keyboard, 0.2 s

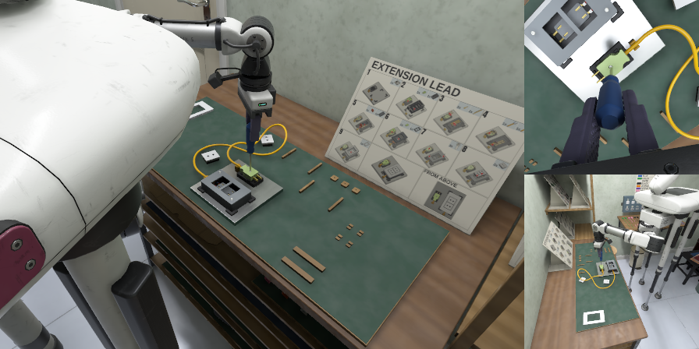R -11 467 696, -4 100 1, -31 -2 95, 22. Base. Camera 636, 2 65 76, 100 -2 0

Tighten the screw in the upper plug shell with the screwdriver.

> a1 w1 i1 q25 x9
